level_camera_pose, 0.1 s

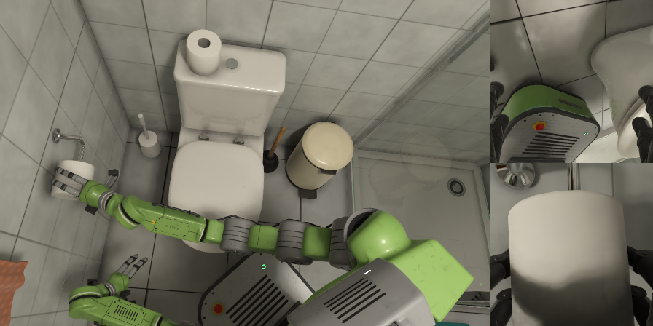R -403 1051 317, -82 37 43, 40 92 -3, 93, tips 18 -57 147, 18 52 147, -18 49 147, -18 -50 147. L -225 1267 43, 32 91 26, 21 -34 92, 126, tips 18 74 147, 18 -74 147, -18 -74 147, -18 74 147. Camera 1762, 11 93 36, 99 -12 0
R399763329418537543540592497093t500500500i500500500m500500500r500500500 L444817261532591526521466592126t500500500i500500500m500500500r500500500

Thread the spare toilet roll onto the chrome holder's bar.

R400763337418537543540592497078t500506501i500491500m500491500r500509500
